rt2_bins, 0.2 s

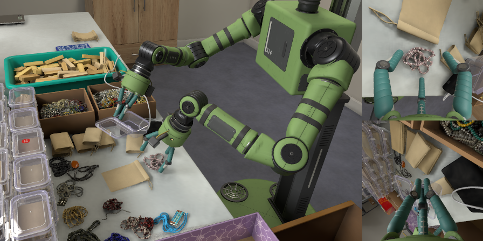R 641 -11 91, 51 35 -79, -28 -80 -53, 7. L 544 141 23, 40 -18 -90, 82 -37 44, 89. Camera 705 954 688, -23 -81 -54, -97 24 5

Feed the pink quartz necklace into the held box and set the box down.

0 128 128 128 128 128 128 254 129 128 127 128 128 128 128
